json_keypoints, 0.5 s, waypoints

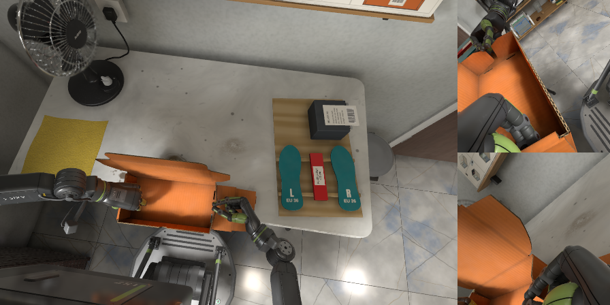R 272 -144 63, -1 100 -10, 100 1 -5, 0, tips 15 42 124, 17 53 126, 6 44 68, -10 41 61, -21 40 55. L 247 115 6, 0 1 -100, -2 100 1, 15, tips 14 -9 125, 20 -38 116, 5 -41 114, -10 -43 53, -22 -42 50. Base. Camera 173 -187 809, 35 4 -94, 14 -99 1
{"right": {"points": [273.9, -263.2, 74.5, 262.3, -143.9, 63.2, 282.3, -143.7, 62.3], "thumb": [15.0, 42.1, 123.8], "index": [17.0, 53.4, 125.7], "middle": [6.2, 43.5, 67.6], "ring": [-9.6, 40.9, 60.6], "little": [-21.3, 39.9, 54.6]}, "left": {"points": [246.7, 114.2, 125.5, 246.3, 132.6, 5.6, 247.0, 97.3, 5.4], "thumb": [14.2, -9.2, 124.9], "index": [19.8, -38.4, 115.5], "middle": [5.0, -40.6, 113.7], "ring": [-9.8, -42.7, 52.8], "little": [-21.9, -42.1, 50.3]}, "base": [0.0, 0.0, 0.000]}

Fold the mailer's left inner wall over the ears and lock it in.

{"right": {"points": [275.6, -262.9, 73.9, 264.0, -143.6, 62.5, 284.0, -143.5, 61.5], "thumb": [15.1, 45.4, 122.1], "index": [17.2, 50.9, 124.9], "middle": [6.2, 43.5, 67.5], "ring": [-9.8, 40.9, 61.2], "little": [-21.0, 39.9, 54.5]}, "left": {"points": [246.9, 117.7, 130.1, 245.8, 129.9, 10.4, 246.2, 109.9, 10.0], "thumb": [15.2, -20.1, 125.0], "index": [19.8, -40.6, 117.7], "middle": [5.0, -42.2, 116.1], "ring": [-10.0, -42.7, 52.8], "little": [-21.7, -42.2, 50.5]}}
